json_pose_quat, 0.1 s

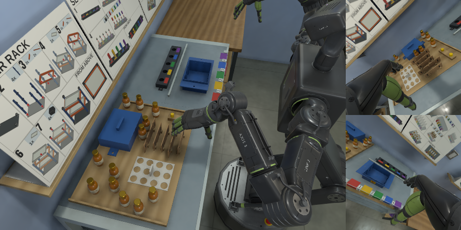R 314 -373 1167, 0 0 -100, 100 0 0, 96, tips 15 -12 123, 21 106 124, 4 106 125, -13 107 122, -28 104 102. L 398 313 1078, 0 -1 -100, -100 0 0, 96, tips 15 12 123, 21 -106 124, 4 -106 125, -13 -107 122, -28 -104 102. Base. Camera 297 845 1778, 21 -63 -75, -95 -31 0
{"right": {"position": [0.314, -0.373, 1.167], "rotation": [0.001, -0.707, -0.707, 0.000], "gripper": 0.096, "thumb": [0.015, -0.012, 0.123], "index": [0.021, 0.106, 0.124], "middle": [0.004, 0.106, 0.125], "ring": [-0.013, 0.107, 0.122], "little": [-0.028, 0.104, 0.102]}, "left": {"position": [0.398, 0.313, 1.078], "rotation": [0.001, 0.706, -0.708, 0.003], "gripper": 0.096, "thumb": [0.015, 0.012, 0.123], "index": [0.021, -0.106, 0.124], "middle": [0.004, -0.106, 0.125], "ring": [-0.013, -0.107, 0.122], "little": [-0.028, -0.104, 0.102]}, "base": [0.000, 0.000, 0.000]}

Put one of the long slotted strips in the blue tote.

{"right": {"position": [0.314, -0.375, 1.167]}, "left": {"position": [0.398, 0.311, 1.078], "rotation": [0.000, 0.706, -0.708, 0.003]}, "base": [0.008, -0.037, -0.094]}
